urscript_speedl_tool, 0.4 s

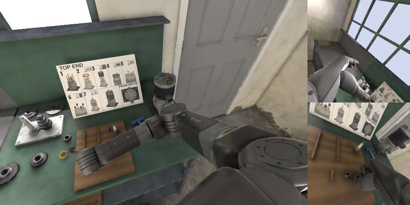R -181 642 293, 1 100 -1, 27 0 96, 5, tips 15 40 124, 14 77 125, 6 43 74, -10 40 66, -21 39 59. L -453 42 -33, 7 43 90, 100 3 -9, 96, tips 15 12 123, 21 -106 124, 4 -106 125, -13 -107 122, -28 -104 102. Base. Head -34 45. Camera 1474, 0 71 70, 100 0 0

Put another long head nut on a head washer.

speedl(in_tool([0.000, 0.000, 0.000, 0.00, 0.00, 0.00]), a=5) # right
rq_move(255) # right
set_thumb([-0.002, 0.008, 0.000]) # right
set_index([0.000, -0.009, 0.000]) # right
set_middle([-0.002, 0.000, 0.000]) # right
set_ring([0.000, 0.002, 0.000]) # right
set_little([-0.001, 0.000, 0.003]) # right
speedl(in_tool([0.000, 0.000, 0.000, 0.00, 0.00, 0.00]), a=5) # left
rq_move(0) # left
set_thumb([0.000, 0.000, 0.000]) # left
set_index([0.000, 0.000, 0.000]) # left
set_middle([0.000, 0.000, 0.000]) # left
set_ring([0.000, 0.000, 0.000]) # left
set_little([0.000, 0.000, 0.000]) # left
set_base([0.000, 0.000, 0.000])
set_head([0.00, 0.00])
